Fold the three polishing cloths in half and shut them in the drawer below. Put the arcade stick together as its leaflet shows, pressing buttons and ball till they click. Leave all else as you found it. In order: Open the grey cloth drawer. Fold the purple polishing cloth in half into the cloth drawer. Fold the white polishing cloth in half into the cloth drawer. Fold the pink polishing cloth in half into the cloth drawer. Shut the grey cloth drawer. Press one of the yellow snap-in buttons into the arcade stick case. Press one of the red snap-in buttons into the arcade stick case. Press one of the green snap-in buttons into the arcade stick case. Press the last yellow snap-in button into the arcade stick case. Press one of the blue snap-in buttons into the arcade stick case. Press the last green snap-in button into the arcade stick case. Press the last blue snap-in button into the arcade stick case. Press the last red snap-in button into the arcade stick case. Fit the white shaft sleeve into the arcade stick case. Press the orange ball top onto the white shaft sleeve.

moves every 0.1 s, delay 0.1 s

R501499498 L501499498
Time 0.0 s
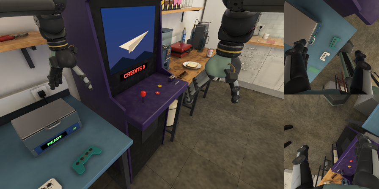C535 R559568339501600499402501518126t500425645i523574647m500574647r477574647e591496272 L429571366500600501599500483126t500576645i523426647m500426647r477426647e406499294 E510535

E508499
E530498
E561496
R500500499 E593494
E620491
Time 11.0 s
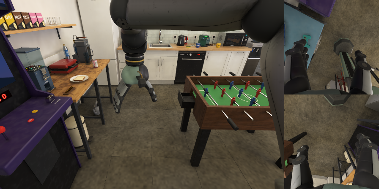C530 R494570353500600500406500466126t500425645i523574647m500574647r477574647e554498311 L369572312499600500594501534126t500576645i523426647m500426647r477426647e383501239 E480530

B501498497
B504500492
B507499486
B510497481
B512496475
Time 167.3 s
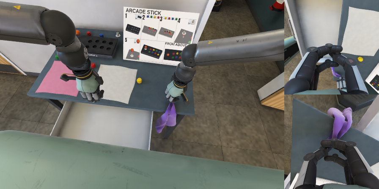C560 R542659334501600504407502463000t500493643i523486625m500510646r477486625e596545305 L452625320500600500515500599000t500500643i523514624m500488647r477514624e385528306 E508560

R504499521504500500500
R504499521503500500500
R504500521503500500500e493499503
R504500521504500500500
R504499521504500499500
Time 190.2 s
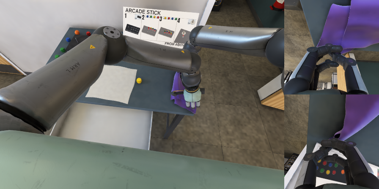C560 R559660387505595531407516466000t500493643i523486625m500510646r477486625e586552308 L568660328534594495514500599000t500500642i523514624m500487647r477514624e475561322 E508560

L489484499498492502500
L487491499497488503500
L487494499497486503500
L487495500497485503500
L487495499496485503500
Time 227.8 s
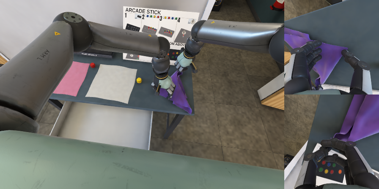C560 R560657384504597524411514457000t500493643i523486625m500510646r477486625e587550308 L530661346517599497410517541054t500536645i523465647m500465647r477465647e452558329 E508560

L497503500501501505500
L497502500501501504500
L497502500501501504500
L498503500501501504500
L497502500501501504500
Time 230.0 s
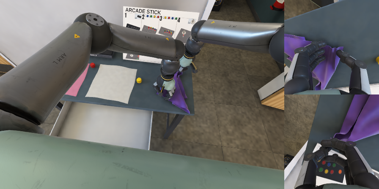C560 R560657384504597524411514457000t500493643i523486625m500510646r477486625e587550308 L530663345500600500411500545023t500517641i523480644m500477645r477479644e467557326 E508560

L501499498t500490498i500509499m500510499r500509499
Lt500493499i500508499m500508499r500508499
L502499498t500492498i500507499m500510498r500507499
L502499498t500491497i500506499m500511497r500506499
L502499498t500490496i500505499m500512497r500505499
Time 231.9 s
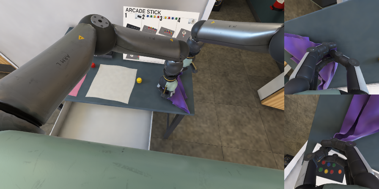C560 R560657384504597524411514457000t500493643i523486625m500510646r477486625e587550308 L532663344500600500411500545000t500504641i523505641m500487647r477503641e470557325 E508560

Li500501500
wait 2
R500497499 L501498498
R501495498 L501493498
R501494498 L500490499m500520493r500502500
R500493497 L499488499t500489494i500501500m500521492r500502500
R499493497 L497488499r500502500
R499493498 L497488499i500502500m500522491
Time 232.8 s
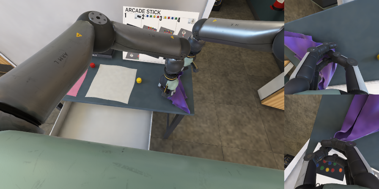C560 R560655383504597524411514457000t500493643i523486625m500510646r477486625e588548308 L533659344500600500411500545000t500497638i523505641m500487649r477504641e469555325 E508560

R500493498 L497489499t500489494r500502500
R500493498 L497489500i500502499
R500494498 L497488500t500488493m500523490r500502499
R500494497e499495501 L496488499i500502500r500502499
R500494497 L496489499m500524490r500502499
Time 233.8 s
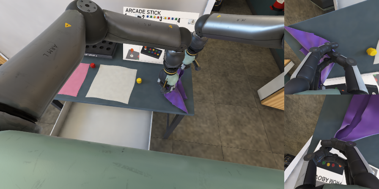C560 R561651383504597524411514457000t500493643i523486625m500510646r477486625e590545307 L531650344500600500411500545000t500497639i523509641m500487650r477507641e465549327 E508560

hold
Lm500525489r500501500
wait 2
R499498498500499500500 L498498499500501500500i500501500
R500496497500498500500 L497497499500502500500r500502499
R500494495500498499500 L497495499500503500500
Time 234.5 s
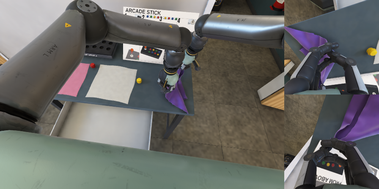C560 R561651382503597524411514456000t500493643i523486625m500510646r477486625e590544307 L530650344500600500411500546000t500496639i523510640m500486650r477508641e465549327 E508560

R500494494499497499500 L497494499500503500500
R500493493499496500500 L496493499500504500500t500487491
R501492493499496500500 L495492498500505500500m500526489r500501500
R501491493498496499500 L495491498500506500500
R500490491498495499500 L494491498500507500500
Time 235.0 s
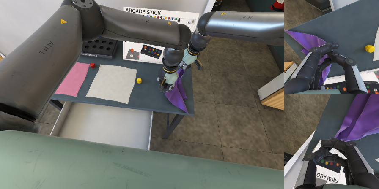C560 R562648380503597523414514451000t500493643i523486625m500510646r477486625e593542306 L529647344500600500414500552000t500496639i523510640m500486650r477509640e463547327 E508560

R500489490498494499500 L493490499500508500500
R501489490498494499500 L494489499500508499500e496489500
R501489491498494499500 L494489498500507500500t500487491i500501500
R501489490498494499500 L494489499500507500500r500501500
R501489491498494499500 L494490499500508500500m500527488
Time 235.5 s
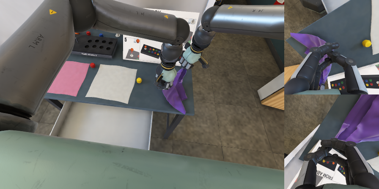C560 R562641375502598519420513441000t500493643i523486625m500510646r477486625e596536303 L526641343500600500423500564000t500496639i523511640m500486650r477510640e459540328 E508560

R501490490498494499500 L493490499500508500500t500486491
R500489490498494499500 L493490498499507500500
R500489490498495499500 L494489499500507500500
R500489491498495499500 L494489499500508500500i500501500m500528488r500501500
R501488491498494499500 L494489498500508500500t500485491
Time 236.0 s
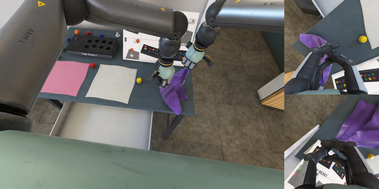C560 R563637370502599516427512433000t500493643i523486625m500510646r477486625e598532302 L523636343500600500432500574000t500496640i523511640m500486651r477510640e457536328 E508560

R501489490498494499500e500491498 L494489498500507500500t500485490
R501489490498494499500e500491498 L494490499500507500500i500501500m500529487r500502499
R500489490498494500500e500492498 L494490499500508500500t500484489i500501500m500530487
R500489490498494500500 L494489499500508500500t500486491
R500489490498494499500 L494489499500507500500r500501500
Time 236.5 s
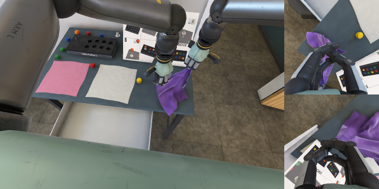C560 R564631365501599512435510425000t500493643i523486625m500510646r477486625e600527300 L521631343500600500444500583000t500494639i523512640m500487651r477512640e454532328 E508560

R499488490498494499500 L494489499500507500500
R499488490499494499500 L495489499500508500500
R499488489499494500500 L495488500500508500500t500512505i500483507m500511495r500483507
R499488489498494500500 L495488500500507500500
R498488489498494500500 L496487500500507499500
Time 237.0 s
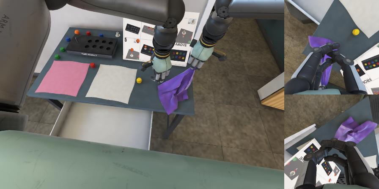C560 R564625360501600510444509417000t500493643i523486625m500510646r477486625e602522297 L518625343500600500457500590000t500495641i523510641m500486651r477510641e451527327 E508560

R498488489499494499500 L496487500500508499500t500508503i500494502m500507497
R498488488499494499500 L495488500499508500500m500506497
R498488488498494500500 L495488501500507500500
R498487489498494500500 L496488501500507500500
R498488488499494500500 L496488500500508500500t500498499m500505498e500488496
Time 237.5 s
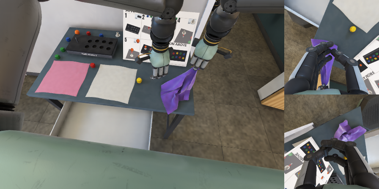C560 R564619355501600507454506411000t500493643i523486625m500510646r477486625e604518294 L516618344500600500470500595000t500507645i523496647m500492648r477496647e448523326 E508560

R498488489499494500500 L496487500500508500500t500497499i500501500r500501500e501485495
R498487488498494500500 L496487500500507500500m500505498e501485495
R498487488498494500500 L496488500500507500500e501486495
R497488489499494500500 L496488501500508500500e500489495
R497488489499494499500 L495488501500508500500t500499499m500504498e499492496
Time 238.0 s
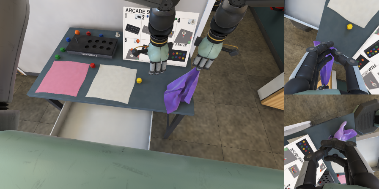C560 R563612348500600504466504406000t500493643i523486625m500510646r477486625e606513290 L514612345500600500486500599000t500506645i523497647m500492648r477497647e447514323 E508560

R498488489499494499500 L495487501500507500500
R498488489499494500500 L496487500500507500500
R498488489498494500500 L496488500500507500500
R498489489498494500500 L496490500500507500500t500498499m500505498
R498491491499495500500 L496491500500506500500r500500499
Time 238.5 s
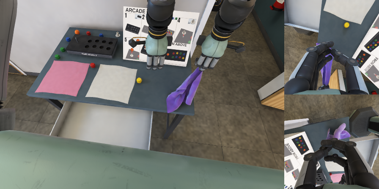C560 R562606343500600502476502403000t500493643i523486625m500510646r477486625e607509287 L512606346500600500498500600000t500506645i523497647m500492648r477497647e445510321 E508560

R498492492499496500500 L497491500500505500500i500500499
R498493493499497500500 L498493500500504500500
R499493494499497500500 L498494500500503500500
R499494495e497494499 L497495500500503500500t500497499
R499496496500498499500 L498496499
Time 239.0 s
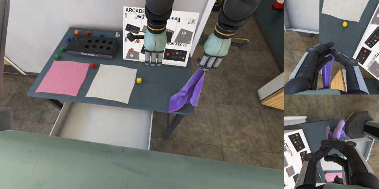C560 R562602340500600500484500401000t500493643i523486625m500510646r477486625e608507285 L511602346500600500508500600000t500506644i523497646m500492648r477497646e444507320 E508560

R498498497 L498497499500501500500
R498499498500500500500 Lt500498499
R499499499
hold
Lm500504498
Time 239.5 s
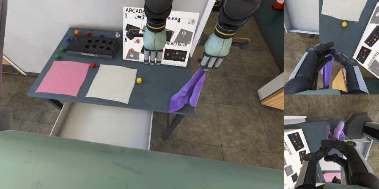C560 R561602339500600500485500401000t500493643i523486625m500510646r477486625e607506284 L511601347500600500510500600000t500506644i523497646m500492648r477497646e444507320 E508560

hold
hold
hold
hold
hold
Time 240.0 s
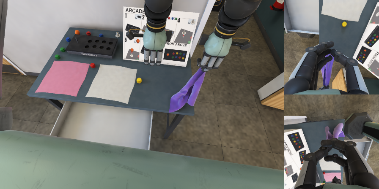C560 R561602339500600500485500401000t500493643i523486625m500510646r477486625e607506284 L511601347500600500510500600000t500506644i523497646m500492648r477497646e444507320 E508560

Lt500499499
hold
hold
hold
hold
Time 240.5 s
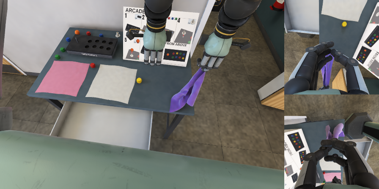C560 R561602339500600500485500401000t500493643i523486625m500510646r477486625e607506284 L511601347500600500510500600000t500506644i523497646m500492648r477497646e444507320 E508560

hold
hold
hold
hold
hold
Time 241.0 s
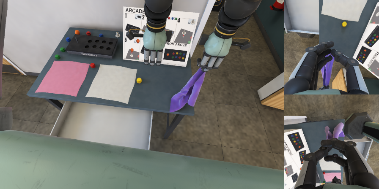C560 R561602339500600500485500401000t500493643i523486625m500510646r477486625e607506284 L511601347500600500510500600000t500506644i523497646m500492648r477497646e444507320 E508560

hold
hold
hold
hold
hold
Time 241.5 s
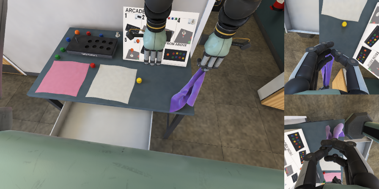C560 R561602339500600500485500401000t500493643i523486625m500510646r477486625e607506284 L511601347500600500510500600000t500506644i523497646m500492648r477497646e444507320 E508560

hold
hold
hold
hold
hold
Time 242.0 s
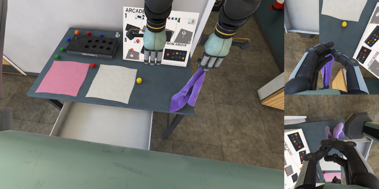C560 R561602339500600500485500401000t500493643i523486625m500510646r477486625e607506284 L511601347500600500510500600000t500506644i523497646m500492648r477497646e444507320 E508560

hold
hold
hold
hold
hold
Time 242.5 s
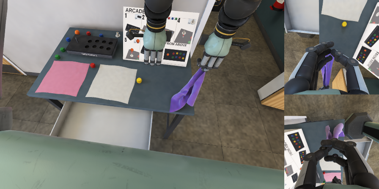C560 R561602339500600500485500401000t500493643i523486625m500510646r477486625e607506284 L511601347500600500510500600000t500506644i523497646m500492648r477497646e444507320 E508560

hold
hold
hold
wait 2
L496504499500501499500t500500499m500503499
L492510500t500512502i500487503m500491501r500488503
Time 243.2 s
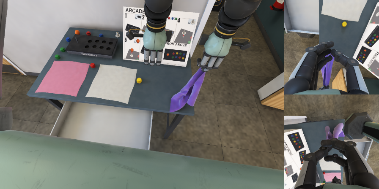C560 R561602339500600500485500401000t500493643i523486625m500510646r477486625e607506284 L511601347500600500510500600000t500506644i523497646m500492648r477497646e444507320 E508560

L489512500500501500500t500532503i500468503m500477502r500469503
L490512500t500542501i500464502m500464500r500464502
L490513500500501500500i500467498m500471499r500466498
L489513500500502500500t500522498i500480498m500480498r500480498
L489512500t500510498i500489498m500489498r500489498
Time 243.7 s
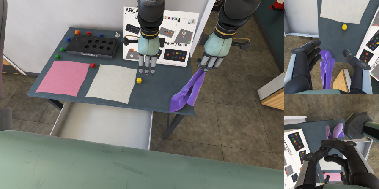C560 R561602339500600500485500401000t500493643i523486625m500510646r477486625e607506284 L505609347500600500513500599071t500546646i523457647m500457648r477457647e439511322 E508560

L490513500r500495499
L490513500501501500500
L490512500m500500499
L491511500500501500500
L492510499500501500500
